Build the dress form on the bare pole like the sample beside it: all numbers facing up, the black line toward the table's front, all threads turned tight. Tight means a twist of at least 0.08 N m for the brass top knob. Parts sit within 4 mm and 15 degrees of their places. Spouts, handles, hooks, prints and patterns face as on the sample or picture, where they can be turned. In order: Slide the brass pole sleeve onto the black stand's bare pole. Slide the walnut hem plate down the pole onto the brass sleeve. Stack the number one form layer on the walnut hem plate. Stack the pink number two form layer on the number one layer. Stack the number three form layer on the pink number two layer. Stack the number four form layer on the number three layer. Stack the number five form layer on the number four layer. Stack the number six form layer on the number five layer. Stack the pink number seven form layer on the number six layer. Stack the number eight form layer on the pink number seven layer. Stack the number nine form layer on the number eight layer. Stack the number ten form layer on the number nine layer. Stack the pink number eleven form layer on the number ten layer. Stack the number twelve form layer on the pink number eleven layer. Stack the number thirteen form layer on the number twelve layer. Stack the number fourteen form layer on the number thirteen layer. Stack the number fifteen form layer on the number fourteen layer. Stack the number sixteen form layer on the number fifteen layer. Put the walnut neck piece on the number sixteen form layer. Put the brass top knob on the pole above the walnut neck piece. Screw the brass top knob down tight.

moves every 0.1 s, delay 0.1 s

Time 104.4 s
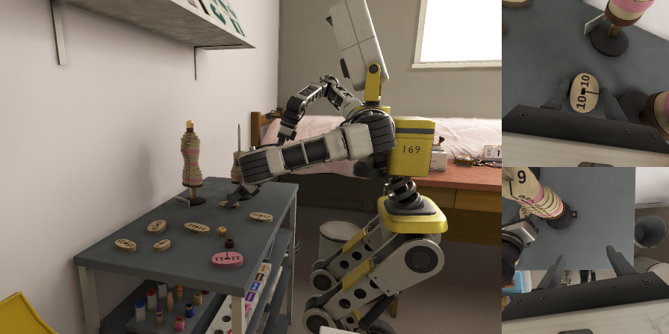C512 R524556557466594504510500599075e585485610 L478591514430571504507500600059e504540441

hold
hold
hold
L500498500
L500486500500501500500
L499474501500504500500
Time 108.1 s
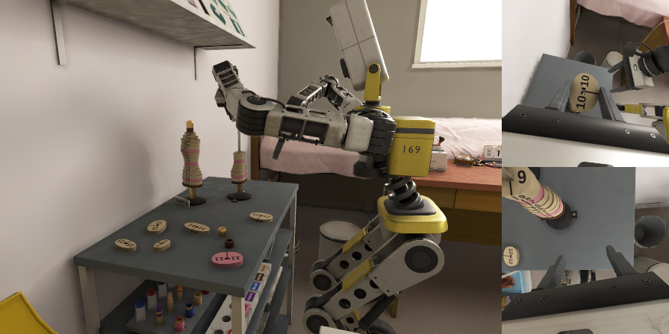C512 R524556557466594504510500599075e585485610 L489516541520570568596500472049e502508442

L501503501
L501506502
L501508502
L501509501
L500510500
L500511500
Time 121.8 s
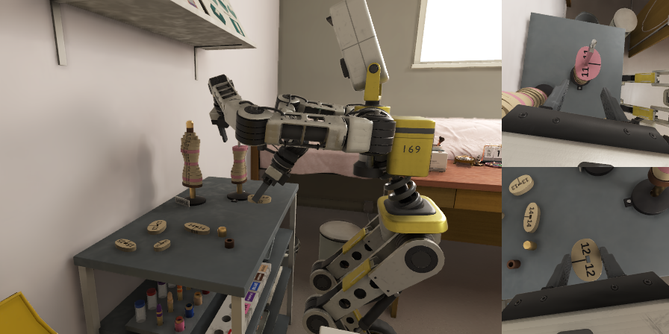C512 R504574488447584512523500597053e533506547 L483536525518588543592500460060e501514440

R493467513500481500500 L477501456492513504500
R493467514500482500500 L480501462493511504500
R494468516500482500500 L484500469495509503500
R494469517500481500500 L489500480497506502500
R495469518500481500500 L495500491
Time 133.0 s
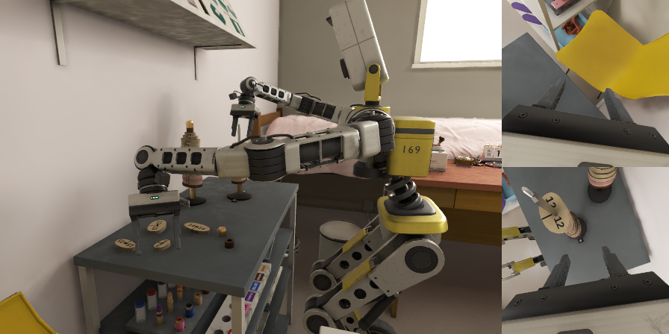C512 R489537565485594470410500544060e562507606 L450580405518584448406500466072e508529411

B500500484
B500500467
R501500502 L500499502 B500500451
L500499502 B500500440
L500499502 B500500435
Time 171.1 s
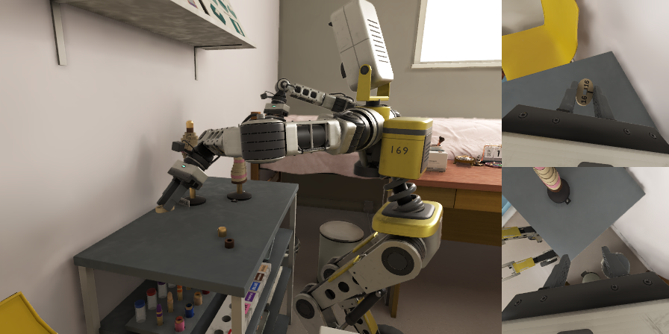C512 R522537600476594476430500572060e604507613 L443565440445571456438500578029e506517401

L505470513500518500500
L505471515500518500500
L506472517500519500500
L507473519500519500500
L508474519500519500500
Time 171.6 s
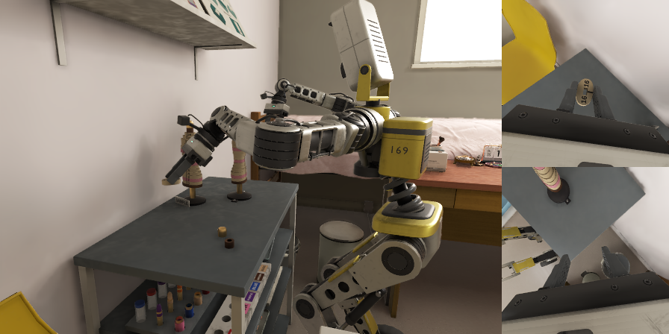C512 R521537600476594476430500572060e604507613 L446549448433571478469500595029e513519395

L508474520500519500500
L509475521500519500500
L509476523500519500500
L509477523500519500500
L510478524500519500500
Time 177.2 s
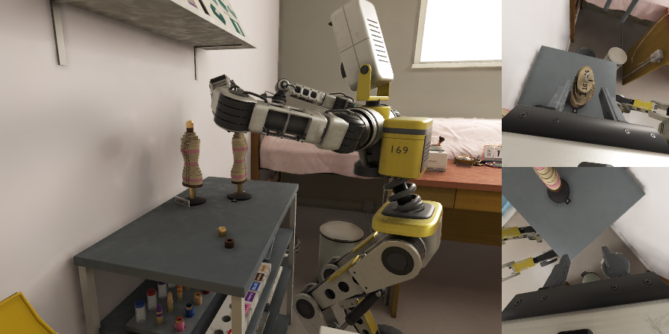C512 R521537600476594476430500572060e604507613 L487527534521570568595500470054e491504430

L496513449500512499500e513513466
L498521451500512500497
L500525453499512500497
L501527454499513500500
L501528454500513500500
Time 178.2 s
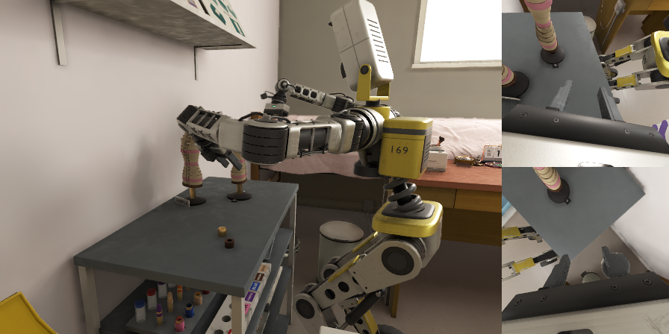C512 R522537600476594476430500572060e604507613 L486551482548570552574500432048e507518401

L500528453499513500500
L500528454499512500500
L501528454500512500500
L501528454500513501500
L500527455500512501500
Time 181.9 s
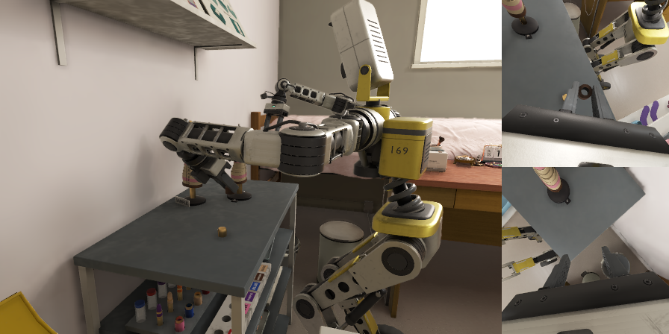C512 R521537600476594476430500572060e604507613 L487551450548571551573500431024e524520388

L500458533501483499500
L500460535501483499500
L501463537500482500500
L501465540500482500500
L500469543500483499500
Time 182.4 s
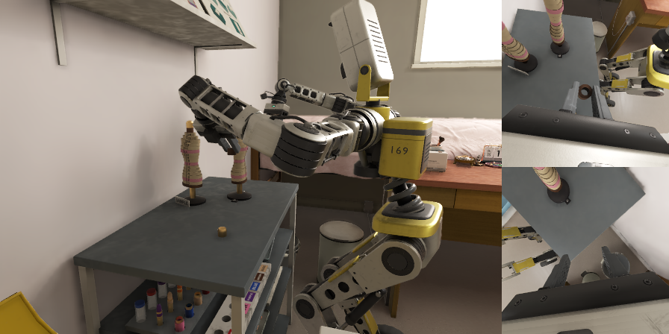C512 R521537600476594476430500572060e604507613 L487531466532571563589500455024e521519389

L500473545500483499500
L500478547501482500500
L500481549501482500500
L500486551500483500500e477486524
L501490551500483500500
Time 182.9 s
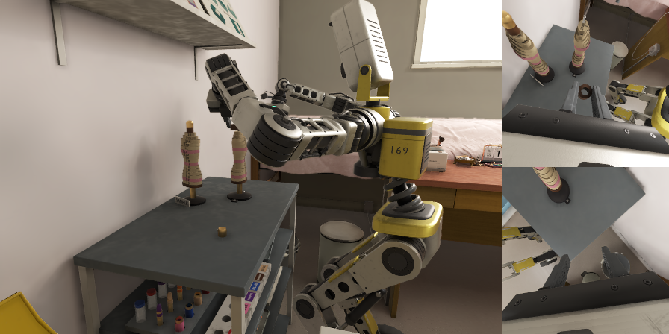C512 R522537600476594476430500572060e604507613 L487517491510571570599500486024e510516398

L501493551501482500500
L500497551501482500500
L500498552500483500500
L501499551500483500500
L500501549500484500500
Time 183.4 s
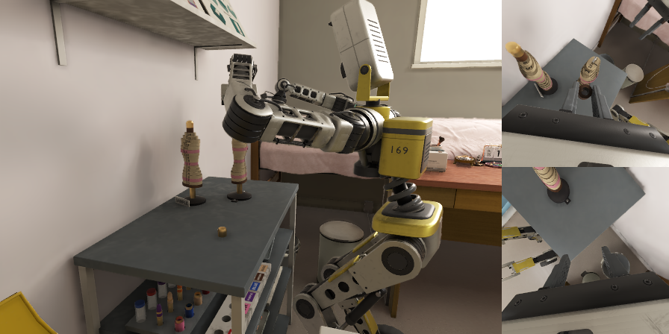C512 R521537600476594477430500572060e604507613 L488514519488571569599500517024e497506416

L499504544500485500500
L499506534500488500500
L500506523501492500500
L500504512
L500502504500499500500
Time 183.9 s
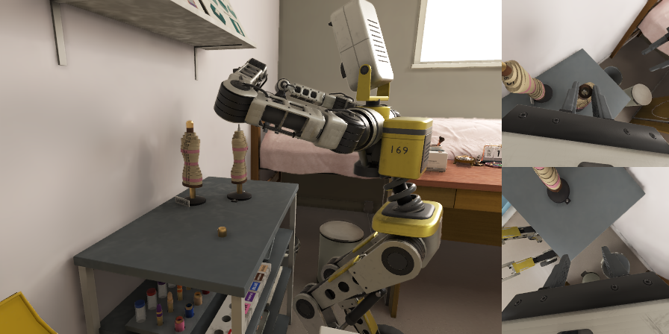C512 R522537600476594476430500572060e604507613 L488515540472571565592500539024e490499437

hold
hold
L499502501
L499505503
L499507502
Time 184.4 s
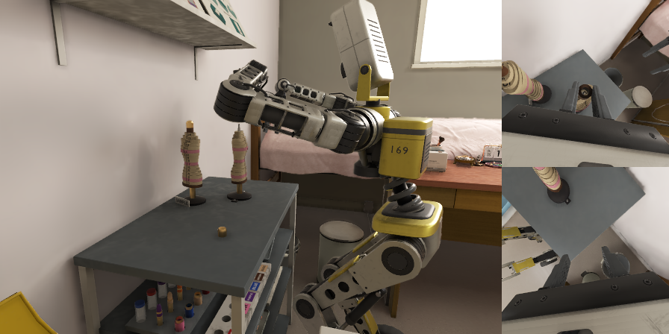C512 R522537600476594476430500572060e604507613 L488516542471571565592500540024e490499438

L500507501
L500508500e500501497
L500509500e500501497
L500509500e500502497
L500511499
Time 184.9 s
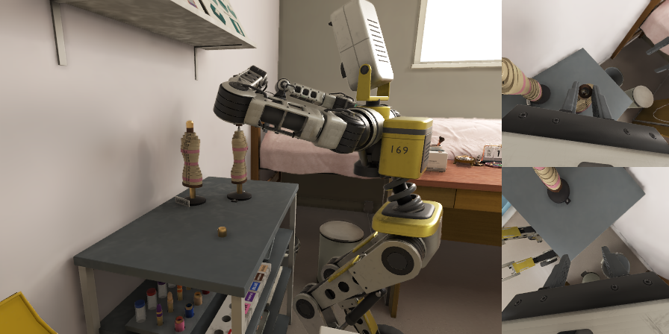C512 R521537600476594476430500572060e604507613 L488521542471571565592500540024e490500438

L500511500
L500510500
L500507500
hold
hold
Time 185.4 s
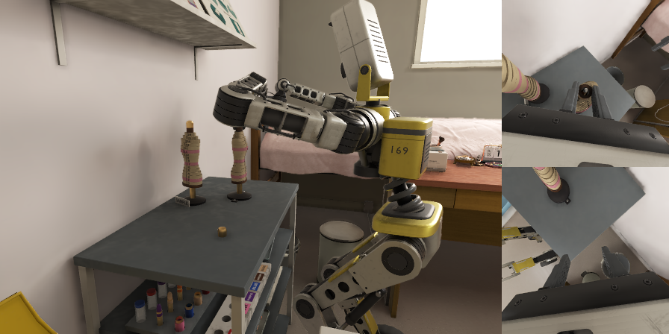C512 R522537600476594476430500572060e604507613 L488525542471571565592500540024e490502437

hold
L500501500500500500526
hold
hold
hold
L502498493499500499500
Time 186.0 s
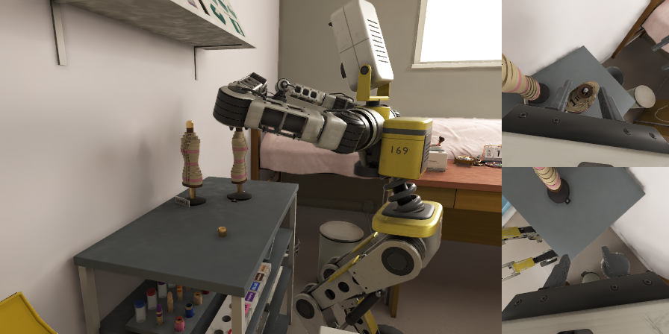C512 R522537600476594476430500572060e604507613 L488526542471571565592500540050e489502437

L506494480499499499500
L508495465497497498500
L507502455493495497500
L502514452490493495500
L496525453488492494500
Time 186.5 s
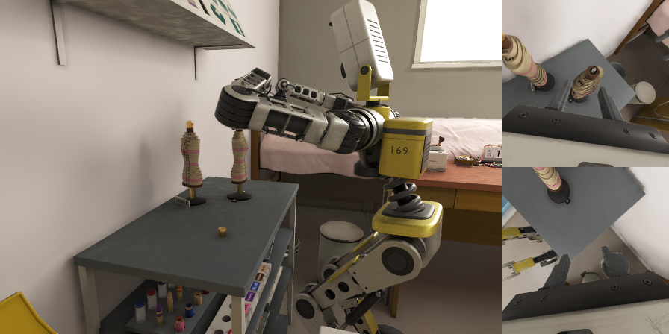C512 R522537600476594476430500572060e604507613 L490525529471575560590500544050e492502428

L492531454488491494500
L491534455489491493500
L491535456489492493500
L491534457489492493500
L491534457490492493500
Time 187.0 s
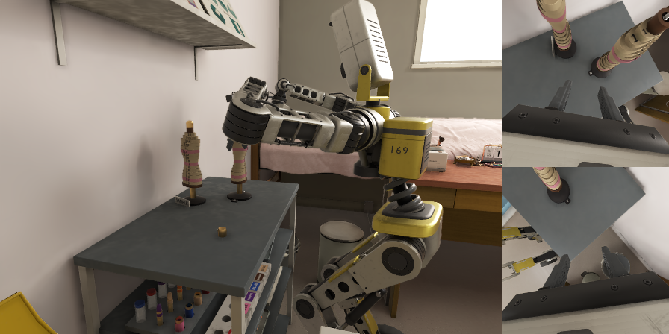C512 R522537600476594476430500572060e604507613 L487541504473588539582500557050e498510413

L492533457490492492500
L492533457490492492500
L492533457491492492500
L493533456491492492500
L494533456491492492500
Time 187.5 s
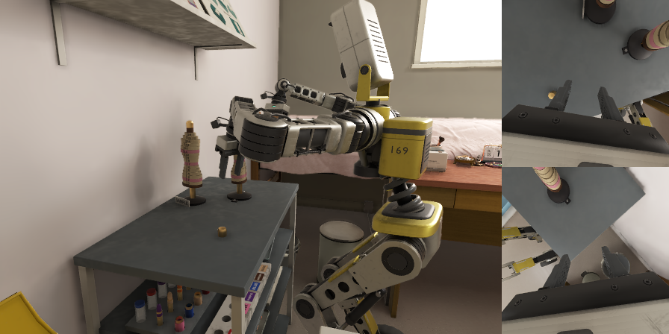C512 R521537600476594476430500572060e604507613 L483559481482597519572500569050e507517400

L493532458492492492500
L493531459492492491500
L494527464493493492500
L496522471495495494500
L497514481497496496500
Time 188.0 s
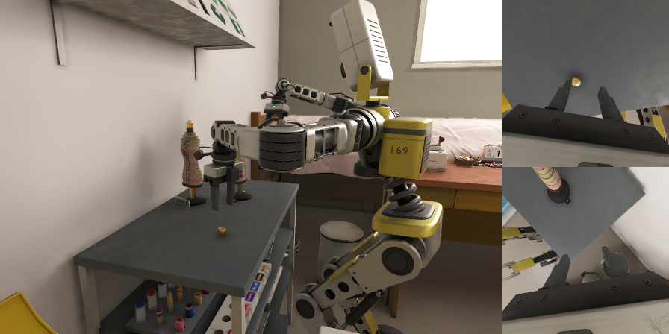C512 R521537600476594476430500572060e604507613 L479576458497600503562500579050e515520393

L499506491
L500501499499500500500
hold
hold
L500500500
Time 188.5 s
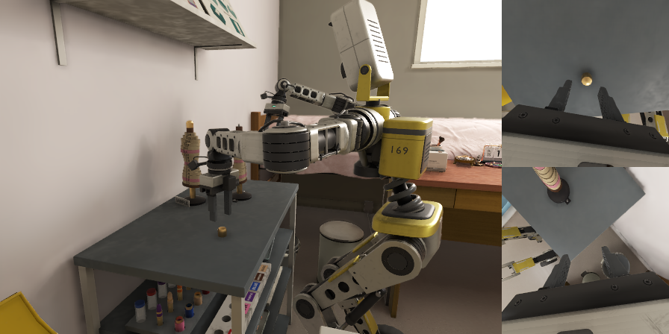C512 R522537600476594476430500572060e604507613 L479579453500600500559500581050e517520392

L500502500
L500510501
L501518502
L501523502
L501523501
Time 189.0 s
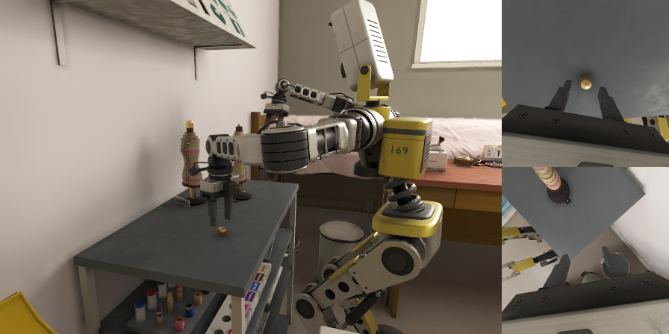C512 R521537600476594476430500572060e604507613 L479585454500600500559500581050e516520393

L501518500
L501512500
L500506500
hold
hold
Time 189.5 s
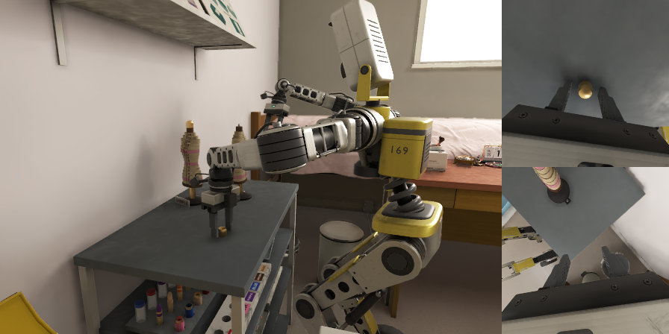C512 R521537600476594476430500572060e604507613 L479592454500600500559500581050e515520393

L500500500500500500472
hold
hold
hold
L500498500
L500487501500499500495
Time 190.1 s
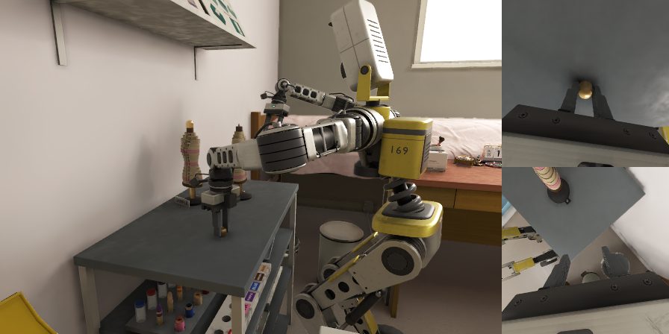C512 R522537600476594476430500572060e604507613 L479592454500600500559500581026e515520393

L500474504500497500500
L501462510500491500500
L502456515500485500500
L503455519500483500500
L504457522500482500500
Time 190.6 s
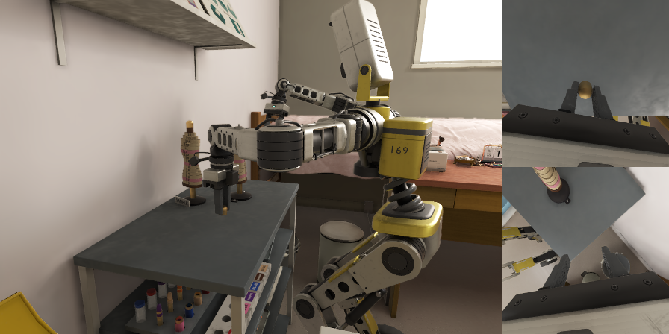C512 R522537600476594476430500572060e604507613 L480575459500600500545500589026e514520394

Re500500499 L503458525500482500500e481489518
L503459527500482500500
L502458530500480500500
L503461531500481499500
L502465532500482499500
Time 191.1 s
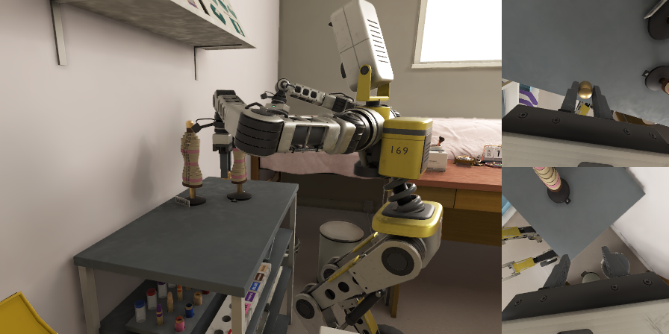C512 R522537600476594476430500572060e604507613 L482552473500600500513500599026e504514404

L501466533500481500500
L501467535500481501500
L501469537500481500500
L502471539500482500500
L503473540500482500500
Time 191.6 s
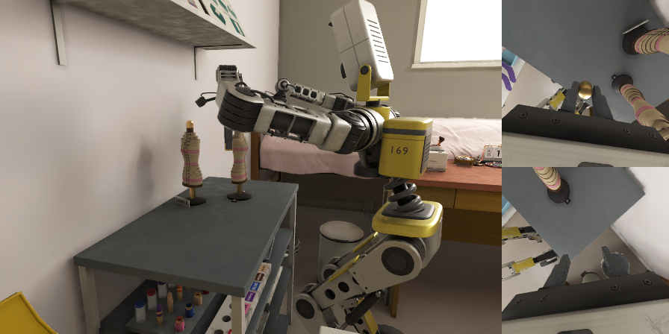C512 R521537600476594477430500572060e604507613 L482534492500600500478501598026e494503422

L504474540501482500500e498471536
L505475540501481500500e503468536
L506475540500481501500e507468537
L506477541500482501500e508472539
L505477541500482500500
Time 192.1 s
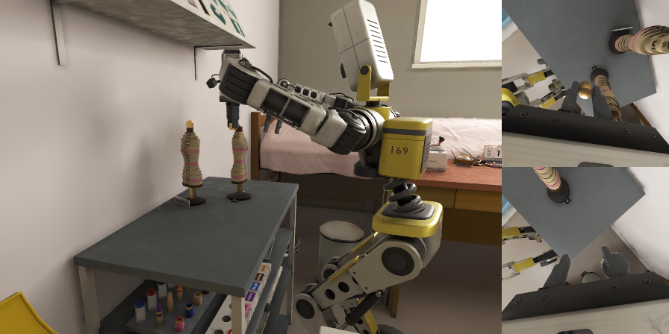C512 R521537600476594476430500572060e604507613 L485521514500600499446500584026e493488443

L506479542501482500500
L506483542501483500500
L506488540500484500500
L505495532500487500500
L503501524500492501500
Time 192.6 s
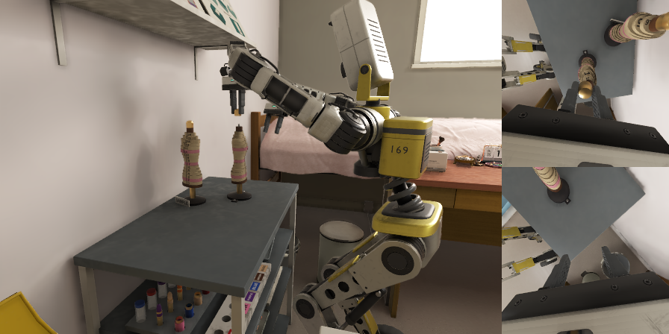C512 R522537600476594476430500572060e604507613 L488512536501600499422501563026e499479466

L501502512501496501500
L500501504
hold
hold
L500506500
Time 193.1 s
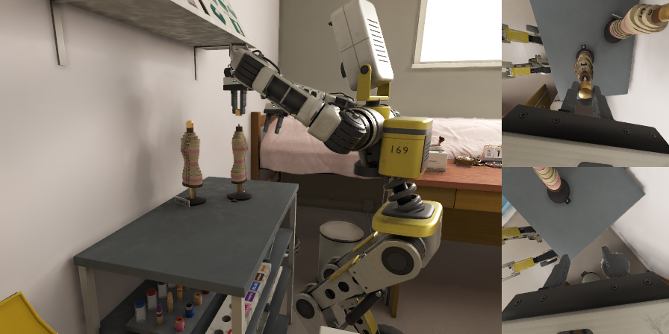C512 R521537600476594476430500572060e604507613 L488512540500600500419499559026e501479473

L500512499
L500513499499500499500
L500511500
L500509500500500500500
L500508500
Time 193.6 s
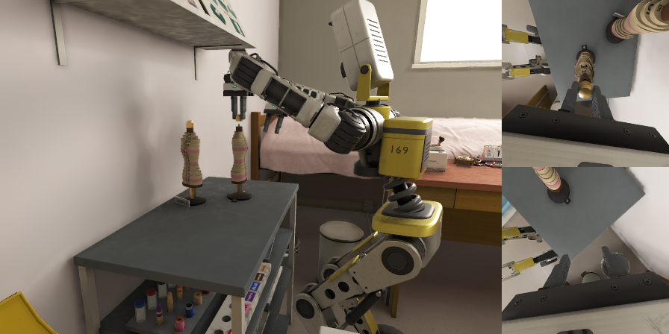C512 R521537600476594476430500572060e604507613 L488518540500600499419501559026e499481472

L500508500
L500508500
hold
L500501500
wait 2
L500501500500523500500
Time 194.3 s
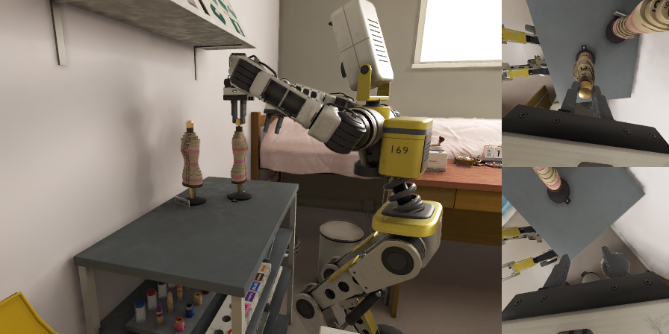C512 R522537600476594476430500572060e604507613 L488521540500600500419500559026e498482471

L500501500500546500500
L500501500500555500500
L500501500500556500500
L501501500500556500500
L501501500500556499500
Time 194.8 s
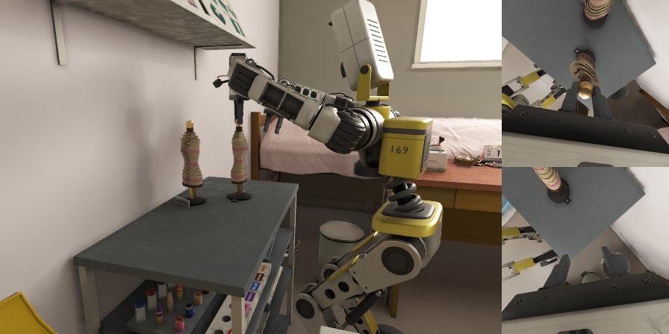C512 R522537600476594476430500572060e604507613 L488521540500600500480500598026e497485471

L501501500500556499500e499503500
L501501499500556500500e501497498
L500501499500556500500
L500501499500556499500
L500501499500556499500e501498499
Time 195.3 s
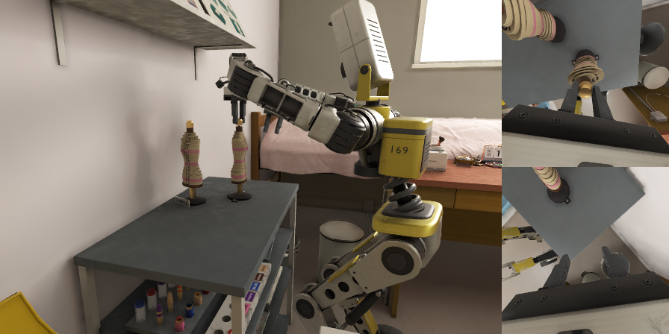C512 R522537600476594476430500572060e604507613 L488521541500600500574500567026e496487472

L500501499500555500500
L500501499500555500500
L500501499500556499500e500500500
L500501499500556500500
L499501499500556500500e499501500
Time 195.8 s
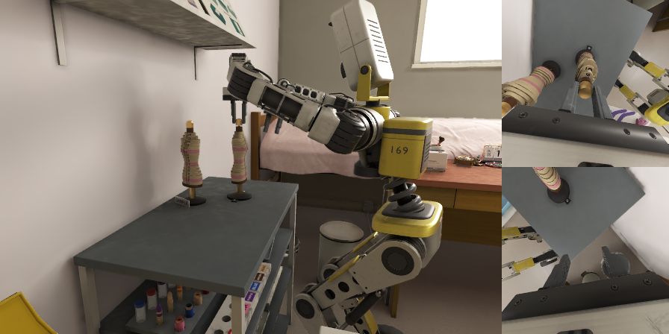C512 R522537600476594476430500572060e604507613 L488521541500600500596500471026e496487472

L499501499499556500500e501498499
L499501499500555500500e501497499
L499501499500555500500
L499501499500555500500e499502500
L499501499500555500500e501498499
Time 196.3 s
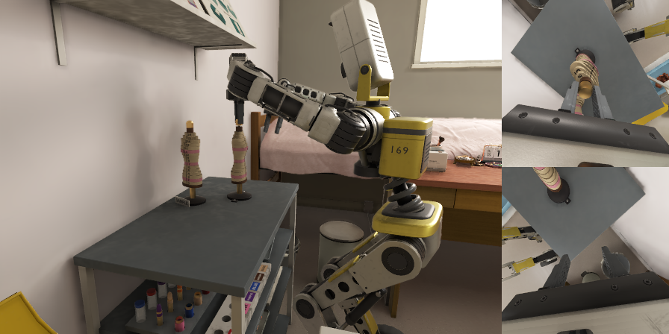C512 R522537600476594476430500572060e604507613 L488521540500600500514500401026e496487472

L499501499500556500500
L499501500500556500500
L499501500500555500500e498504501
L499501500500555500500
L499501500500552500500
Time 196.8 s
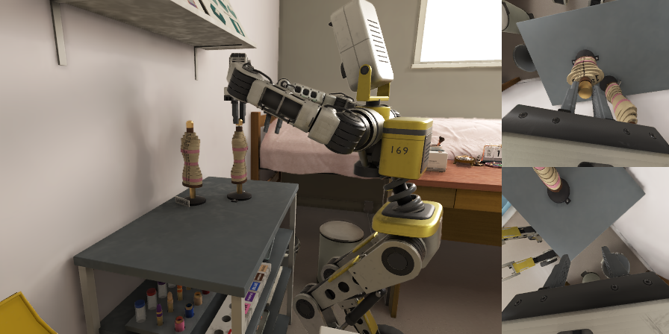C512 R522537600476594476430500572060e604507613 L488521540500600500429500429026e495488472

L499501500500533500500
L499501500500512500500
hold
hold
L499501500500500500514
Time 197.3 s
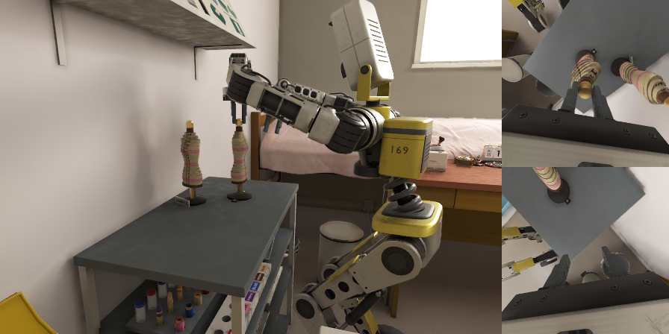C512 R522537600476594476430500572060e604507613 L488521540500600500404500472026e495490472

hold
hold
hold
L501500500500496500500
L501500501500477500500
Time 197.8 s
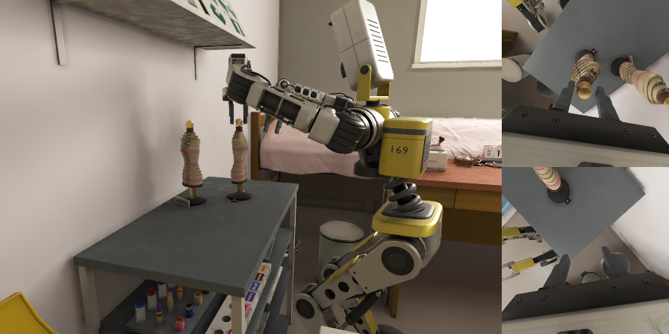C512 R522537600476594476430500572060e604507613 L488521540500600500404500472040e495490472

L500500500500456500500
L500500500500446500500
L500500500500445500500e504490497
L500500500500445500500
L500499500500444501500
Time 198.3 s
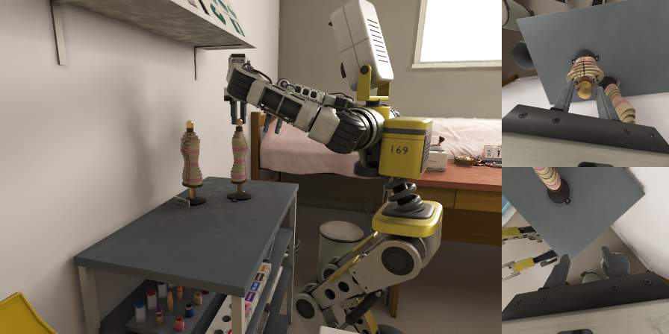C512 R521537600476594476430500572060e604507613 L488522540500600500457500410040e496486471

L500500500500444500500
L500500500500445500500
L500500500500445500500
L500500500500444500500
L500500500500444500500e505491499
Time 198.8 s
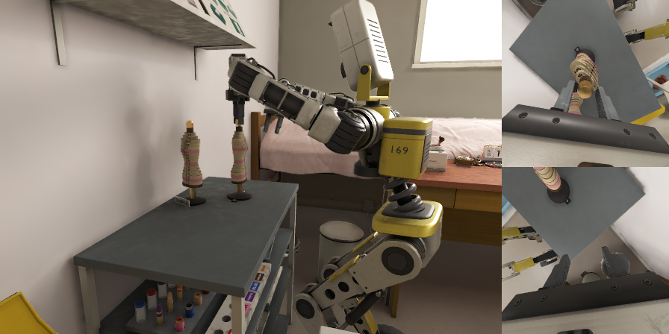C512 R521537600476594476430500572060e604507613 L488521540500600500547500412040e497484471

L500500500500445500500
L500499500500445500500
L500500500500444500500
L500500500500444500500e506490500
L500500500499445500500
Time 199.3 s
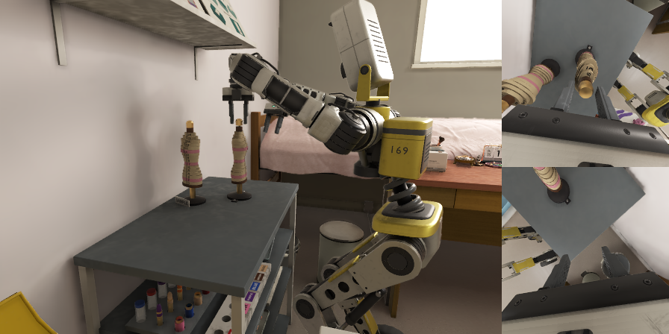C512 R521537600476594476430500572060e604507613 L488521540500600500600500495040e500480470

L500500500500445500500
L500500500500444500500
L500500500500444500500
L501500500499445500500e509489501
L500500500499445500500
